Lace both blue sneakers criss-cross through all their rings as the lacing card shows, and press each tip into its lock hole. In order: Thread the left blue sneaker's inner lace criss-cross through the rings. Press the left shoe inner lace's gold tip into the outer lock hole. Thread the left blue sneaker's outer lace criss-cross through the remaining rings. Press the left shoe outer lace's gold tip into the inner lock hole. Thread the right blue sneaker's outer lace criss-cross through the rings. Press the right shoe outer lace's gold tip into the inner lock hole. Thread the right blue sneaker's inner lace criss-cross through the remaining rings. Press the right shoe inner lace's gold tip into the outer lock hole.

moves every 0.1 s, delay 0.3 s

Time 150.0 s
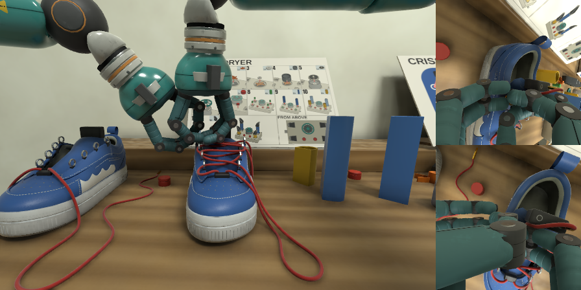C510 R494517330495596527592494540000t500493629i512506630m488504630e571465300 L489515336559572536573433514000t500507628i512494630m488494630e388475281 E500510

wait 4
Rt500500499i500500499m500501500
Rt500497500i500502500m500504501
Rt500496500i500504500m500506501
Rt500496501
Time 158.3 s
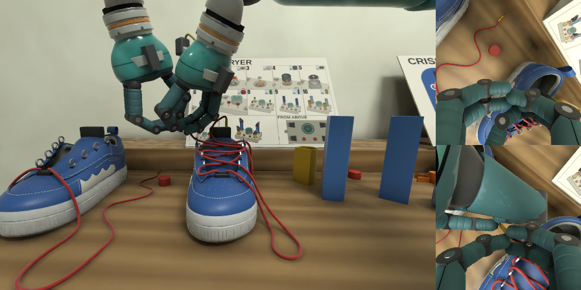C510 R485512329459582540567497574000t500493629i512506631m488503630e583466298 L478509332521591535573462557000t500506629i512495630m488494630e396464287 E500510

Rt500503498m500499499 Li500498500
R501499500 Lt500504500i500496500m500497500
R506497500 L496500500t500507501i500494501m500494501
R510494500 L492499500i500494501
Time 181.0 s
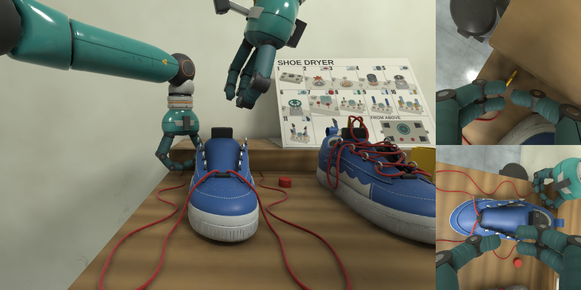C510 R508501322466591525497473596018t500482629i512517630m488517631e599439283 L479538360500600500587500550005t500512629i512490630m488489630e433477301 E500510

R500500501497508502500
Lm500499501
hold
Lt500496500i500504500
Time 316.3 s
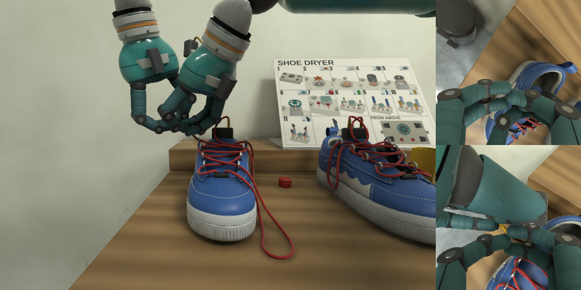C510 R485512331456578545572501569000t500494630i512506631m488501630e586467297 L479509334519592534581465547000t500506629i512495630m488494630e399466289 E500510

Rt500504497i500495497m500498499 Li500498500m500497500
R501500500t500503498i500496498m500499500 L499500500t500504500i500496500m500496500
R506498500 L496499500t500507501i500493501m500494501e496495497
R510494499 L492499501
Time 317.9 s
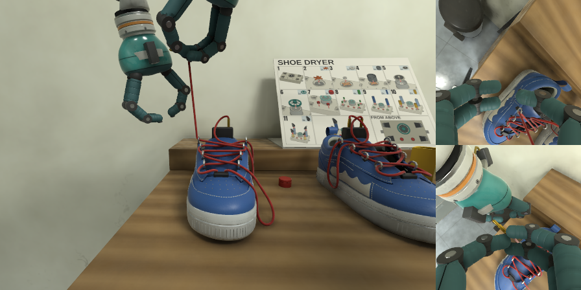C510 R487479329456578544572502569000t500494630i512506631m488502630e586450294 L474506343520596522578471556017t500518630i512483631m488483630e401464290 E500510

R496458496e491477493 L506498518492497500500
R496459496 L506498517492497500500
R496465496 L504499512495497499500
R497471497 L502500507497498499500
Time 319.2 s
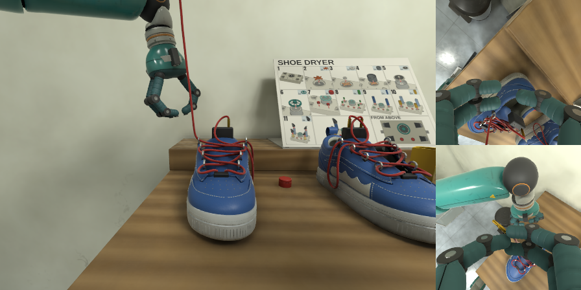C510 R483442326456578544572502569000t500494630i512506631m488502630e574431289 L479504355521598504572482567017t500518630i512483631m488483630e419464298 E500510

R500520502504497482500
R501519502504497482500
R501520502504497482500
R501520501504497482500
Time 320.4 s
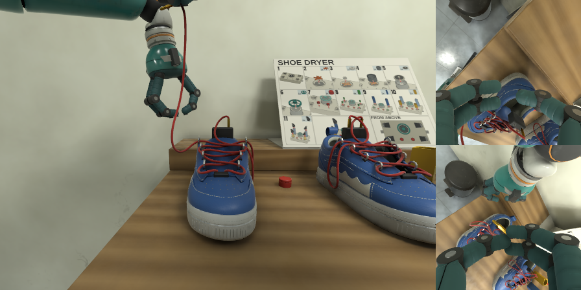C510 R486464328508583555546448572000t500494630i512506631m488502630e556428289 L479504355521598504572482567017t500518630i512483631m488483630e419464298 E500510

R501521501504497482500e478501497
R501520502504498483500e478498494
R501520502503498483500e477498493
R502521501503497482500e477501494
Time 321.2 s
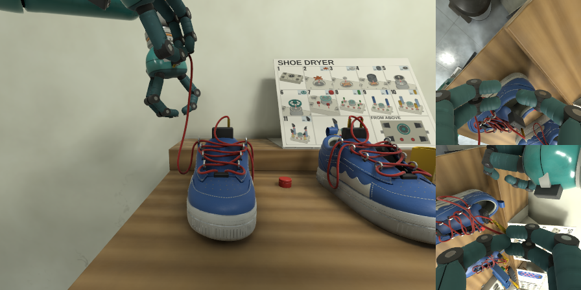C510 R488481330543562566505426567000t500494630i512506631m488502630e537429286 L479504355521598504572482567017t500518630i512483631m488483630e419464298 E500510

R510517507504497483500e484505495 L507501500
R515515512503497483500 L511502500498500501500
R519514514503498484500 L513504500498500502500
R520514514503498484500 L514503500498500502500
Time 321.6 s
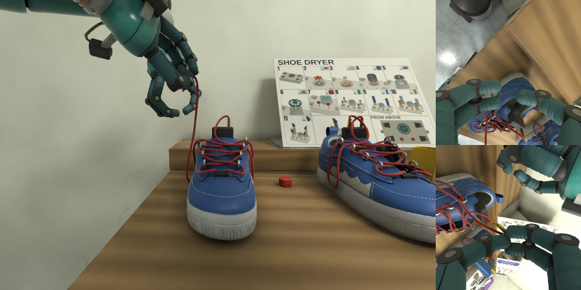C510 R490490332554545571482423562000t500494630i512506631m488502630e528432284 L480504355520598503572483567017t500518630i512483631m488483630e420464298 E500510

R518513513503497485500 L513502500498500502500
R515514511503497487500 L513502499498500501500
R509514506502499492500 L511502500499500501500
R504513502 L509501500
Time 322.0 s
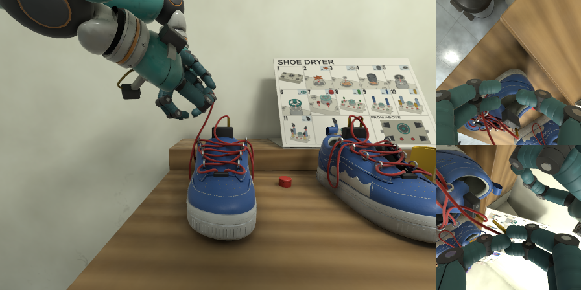C510 R498495338560527575462428557000t500494630i512506631m488502630e524436285 L485506355518598500572487568017t500518630i512483631m488483630e426464300 E500510

R501508501 L506500500
R500503500 L502500500
hold
hold
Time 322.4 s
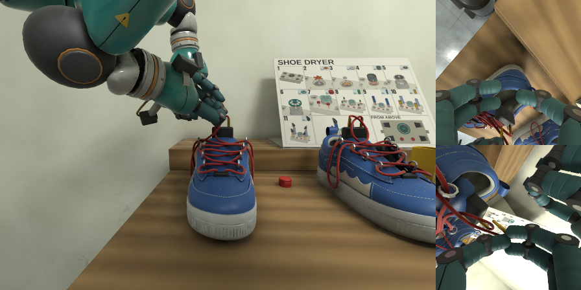C510 R502501340562519576454431555000t500494630i512506631m488502630e523441286 L490506354517599498573489568017t500518630i512483631m488483630e432464301 E500510

hold
hold
hold
hold
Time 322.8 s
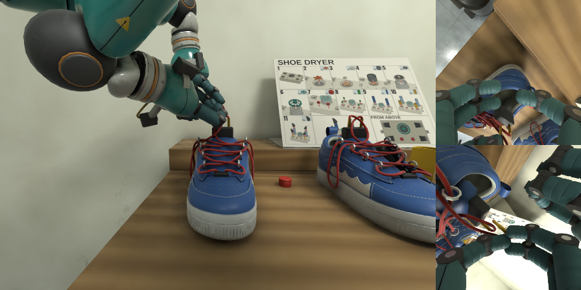C510 R502501340562519576454430555000t500494630i512506631m488502630e523441286 L490506355517599498573489568017t500518630i512483631m488483630e432464301 E500510

R500502500500499502500
R500503499500498504500
R500504499
R500503500
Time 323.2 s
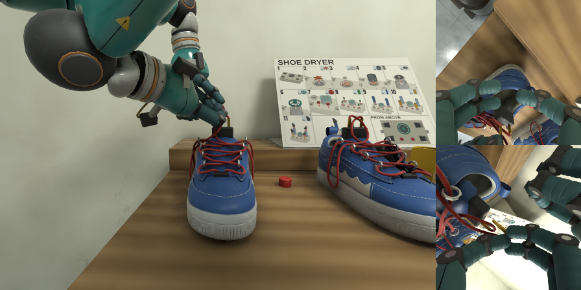C510 R502501340561520577454430555000t500494630i512506631m488502630e523441286 L490506354517599498573489568017t500518630i512483631m488483630e432464301 E500510

R500503500
R500502500
hold
hold
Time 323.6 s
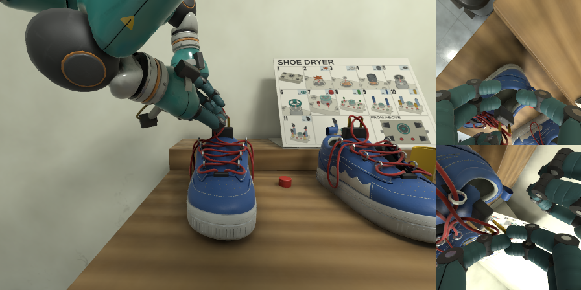C510 R502502340559522578455429554000t500494630i512506631m488502630e524441287 L490506354517599498573489568017t500518630i512483631m488483630e432464301 E500510

hold
hold
hold
hold
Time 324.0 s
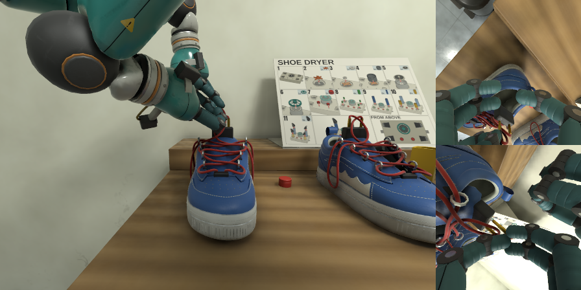C510 R502503340559522577455429554000t500494630i512506631m488502630e524442287 L490506355517599498573489568017t500518630i512483631m488483630e432464301 E500510

hold
R500501500
R501502500
R501503500
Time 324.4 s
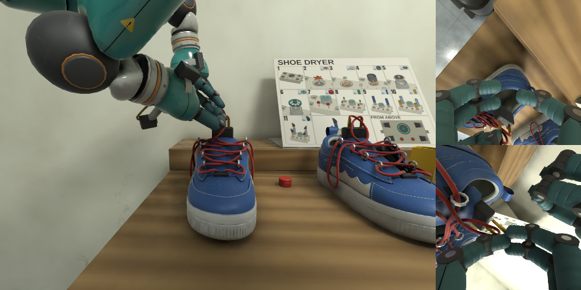C510 R502503340559522577455429554000t500494630i512506631m488502630e524442287 L490506355517599498573489568017t500518630i512483631m488483630e432464301 E500510

R500503500
R500503500
R500504500
R500504500
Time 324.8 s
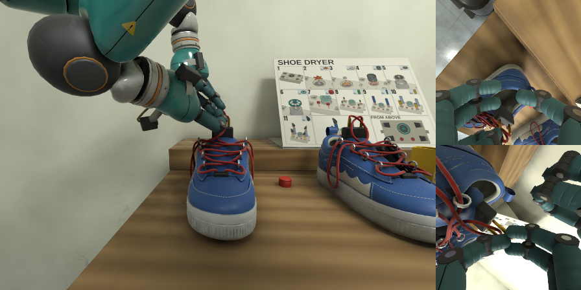C510 R502504340559522577455429554000t500494630i512506631m488502630e524442287 L490506354517599498573489568017t500518630i512483631m488483630e432464301 E500510

R500504500
R500504500
hold
hold
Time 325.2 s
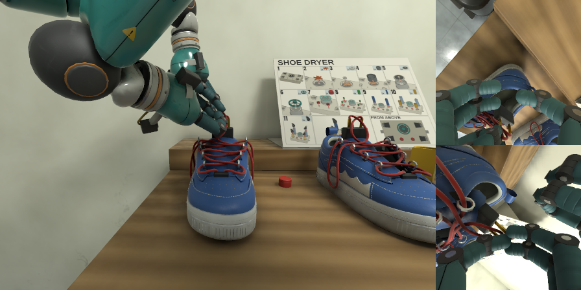C510 R502505340559521577455429554000t500494630i512506631m488502630e523443287 L490506355517599499573489568017t500518630i512483631m488483630e432464301 E500510

hold
Rt500502498i500497498m500499499
Rt500498499i500501499m500504500
Rt500493500i500506499m500509500
Rt500492500i500507499m500510500
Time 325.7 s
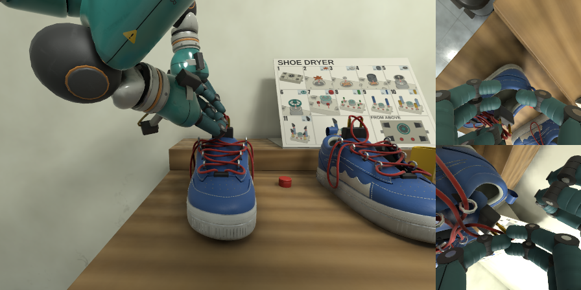C510 R502505340559521577455429554000t500494630i512506631m488502630e523443288 L490506354517599498573489568017t500518630i512483631m488483630e432464301 E500510

Rt500493500i500507500
Rt500497500i500503500
hold
hold
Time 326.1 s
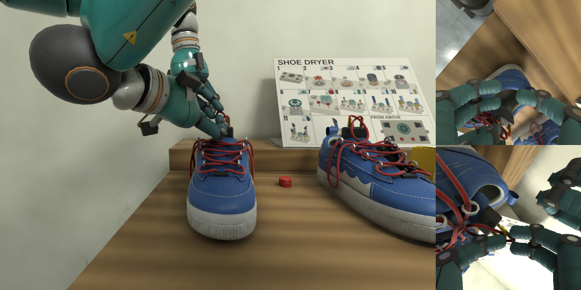C510 R502506340559522577455429554006t500488629i512511630m488510630e523443288 L490506354517599498573489568017t500518630i512483631m488483630e432464301 E500510

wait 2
R496499496499500498500
R493498492498499494500t500501500e488497492
R495496492497499490500t500504499i500498500m500498500e486497491
R498495495495499488500t500502500e490499494
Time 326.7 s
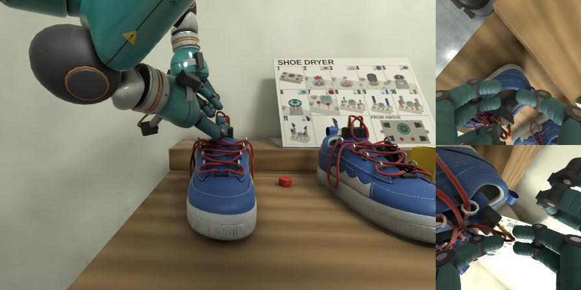C510 R502505340560522577455429554010t500486629i512513630m488513630e523443288 L490506355517599498573489568017t500518630i512483631m488483630e432464301 E500510

R500494498494499486500t500503498i500498499m500498499e494498495
R502494499494498484500t500499500i500500501m500500501
R502493499493498483500t500499501i500500501m500500501
R502493499493499483500
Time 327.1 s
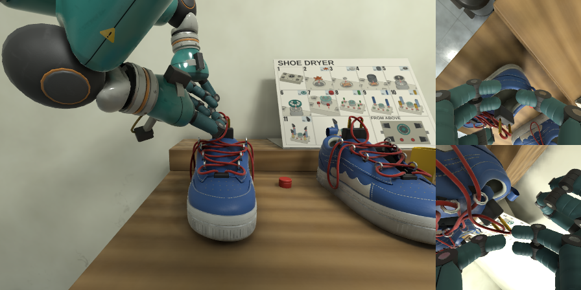C510 R500504337561517577444440557006t500488629i512512630m488511630e519443285 L490507354517599498573489568017t500518630i512483631m488483630e432464301 E500510

R502493499494499483500t500500501
R502494499493498483500
R504494501493498483500
R505495503494499483500
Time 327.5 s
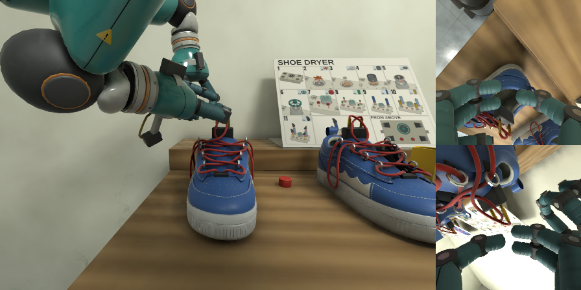C510 R501500337563509577430462561007t500488629i512512631m488511631e516442282 L490506354517599498573489568017t500518630i512483631m488483630e432464301 E500510

R506497507494499483500
R508498509494499485500
R506499507496499491500
hold
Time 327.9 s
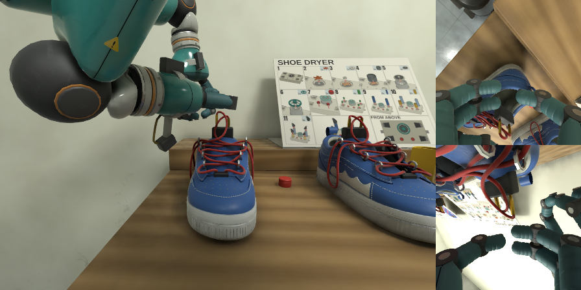C510 R503498337562500578422488562006t500488630i512511631m488511631e514441281 L490506354517599498573489568017t500518630i512483631m488483630e432464301 E500510

hold
R500500500500500500500
hold
R500502499
R500504499
R500505498
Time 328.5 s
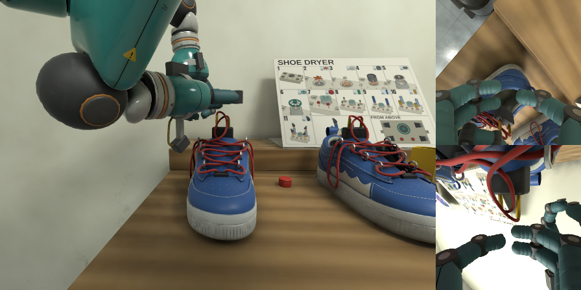C510 R504497340561497579421500561006t500488630i512511631m488511631e514441281 L490506354517599498573489568017t500518630i512483631m488483630e432464301 E500510

R500504499
R500504499
R500505499
R500506500i500499499
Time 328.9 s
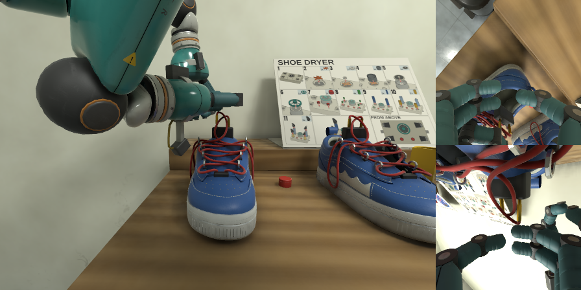C510 R504499339561497579421500561006t500488630i512511631m488511631e514442281 L490506354517599498573489568017t500518630i512483631m488483630e432464301 E500510

R499507501
hold
hold
hold
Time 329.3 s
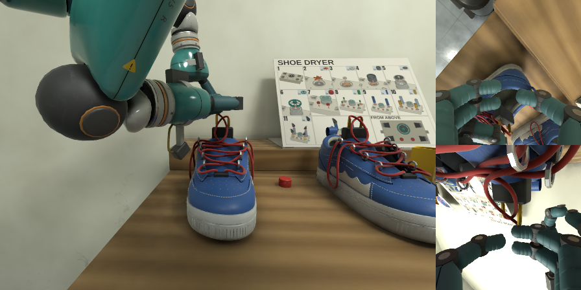C510 R504500339561496579421499561006t500488630i512512631m488511631e513443281 L490506355517599499573489568017t500518630i512483631m488483630e432464301 E500510

hold
hold
hold
hold
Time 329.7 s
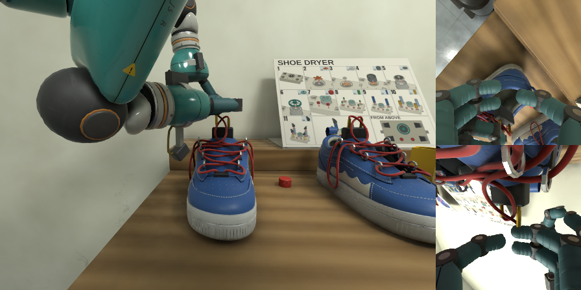C510 R504500339561496579421499561006t500488630i512511631m488511631e513443281 L490506354517599499573489568017t500518630i512483631m488483630e432464301 E500510

R500506500
R500507500
R499508500
R499509500i500499500
R500510500
R500510500
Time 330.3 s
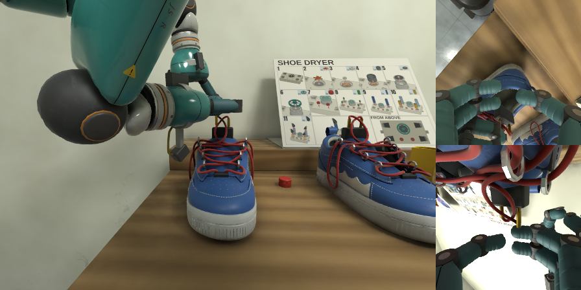C510 R504501340561496579421499561006t500488630i512511631m488511631e513444281 L490506354517599499573489568017t500518630i512483631m488483630e432464301 E500510

R500508499i500498499
R499509499
Ri500498498
R500507499
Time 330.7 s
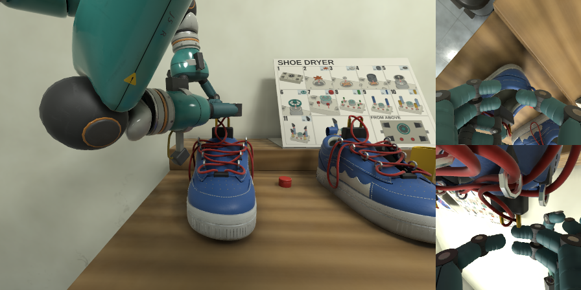C510 R504502340561496579421499561006t500488630i512512631m488511631e513445282 L490506354517599498573489568017t500518630i512483631m488483630e432464301 E500510

R500502499
R499496499
R499491499i500497498
R500488499
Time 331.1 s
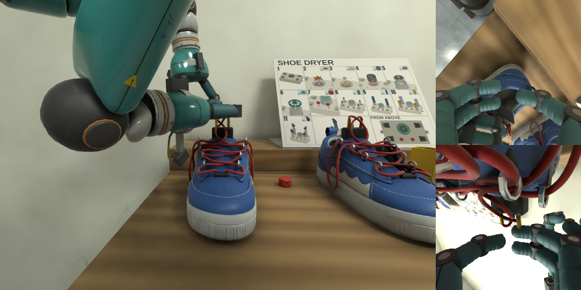C510 R504502340561496579421499561006t500488630i512512631m488511631e513446282 L490506355517599499573489568017t500518630i512483631m488483630e432464301 E500510

R500491499i500499499
Ri500501501
hold
hold
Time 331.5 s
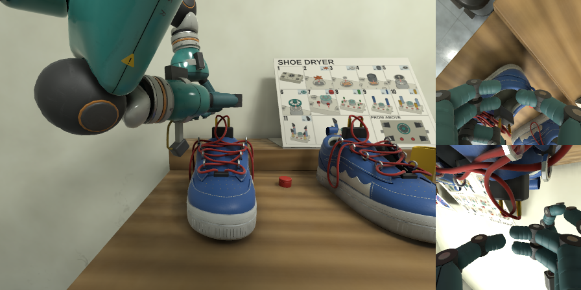C510 R504498339561497579421500561005t500488630i512509629m488511631e514442281 L490506354517599498573489568017t500518630i512483631m488483630e432464301 E500510

hold
R497496496t500495500i500505501m500504500 L494492500
R494493492t500496500 L487483500t500504500i500496500m500496500
R493490490t500488501i500512500m500511499 L483478500t500512501i500489500m500489500
R495488488498499501500t500486501i500515500m500514500 L481480498t500511501
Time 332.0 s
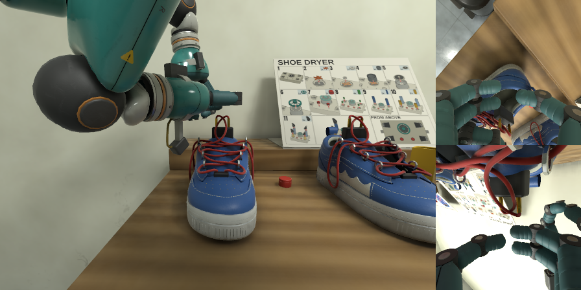C510 R504498339561497579421500561006t500488630i512510630m488511631e514441281 L490506354517599498573489568017t500518630i512483631m488483630e432464301 E500510

R500482483494497504500m500512500 L475479494
R505475478491495507500 L469478488
R508471475489494509500 L464477485t500501499
R508471474489493509500 L463478484t500500499i500499500
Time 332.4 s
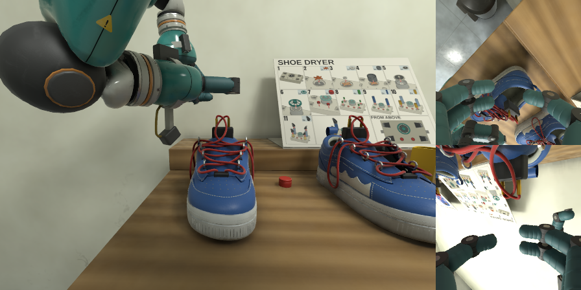C510 R502493334560500580420500560031t500475631i512523631m488523631e513437278 L482497354517599499573489568037t500528630i512474631m488474631e428460299 E500510

R508470474489493509500t500500499 L463478485
R508471475488494508500 L463478485499500500500
R509471475488494508500e549478496 L463477485e473484482
R508472476489495508500e549485499 L465479486e475482481
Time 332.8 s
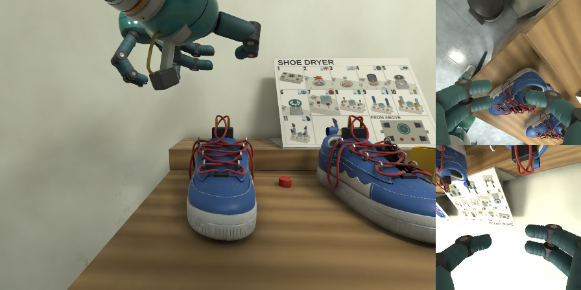C510 R505481323550520584414499551040t500471631i512528631m488528631e527419274 L466487347517599499572488568040t500529629i512472631m488472631e414456295 E500510

R506483486494497505500e529492499 L479487491e486489488
hold
hold
hold
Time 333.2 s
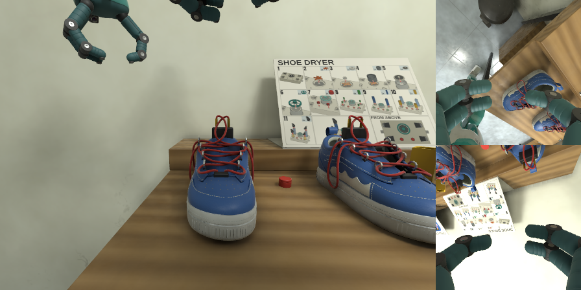C510 R508469313539539583410496544040t500471630i512528631m488528631e547408271 L451478341517599499572488568040t500529629i512472631m488472631e402450287 E500510

hold
hold
hold
L500500500
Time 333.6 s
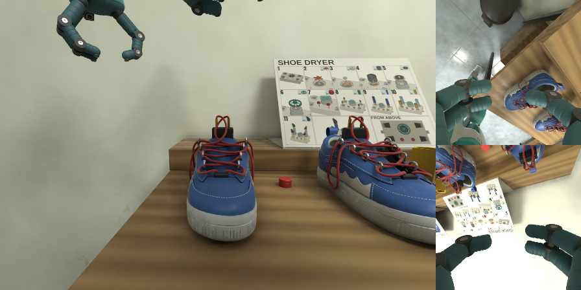C510 R508469313539539583410496544040t500471630i512528631m488528631e549407270 L451478341517599498573489568040t500529629i512472631m488472631e401449286 E500510

hold
hold
hold
hold
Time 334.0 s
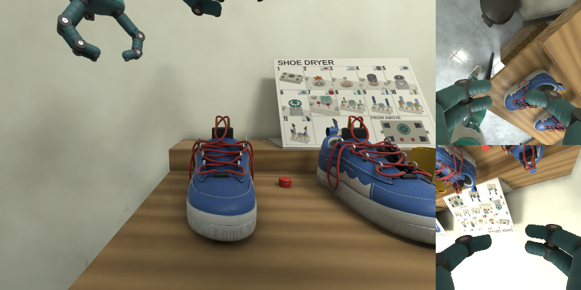C510 R508469313539539583410496544040t500471630i512528631m488528631e549407270 L451478341517599498573489568040t500529629i512472631m488472631e401449286 E500510

hold
hold
hold
hold
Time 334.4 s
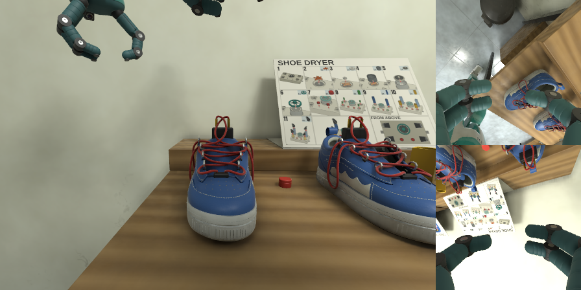C510 R508469313539539583410496544040t500471630i512528631m488528631e549407270 L451478341517599498573489568040t500529629i512472631m488472631e401449286 E500510

done
